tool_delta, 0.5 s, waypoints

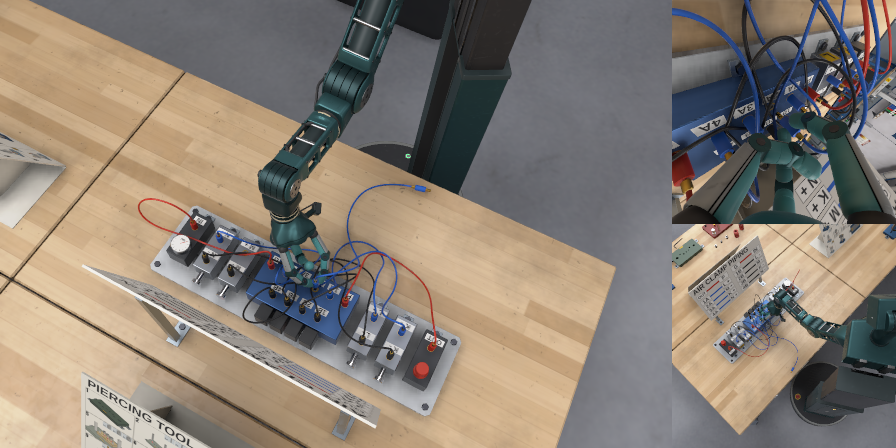R -24 1141 435, 36 66 -66, 35 -75 -56, 20, tips 0 30 107, 14 8 153, -8 5 151. Base. Camera 1233, 2 90 44, 100 -2 0

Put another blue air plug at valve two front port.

R499489509497502500484t500500500i486491492m510495494 B500500500
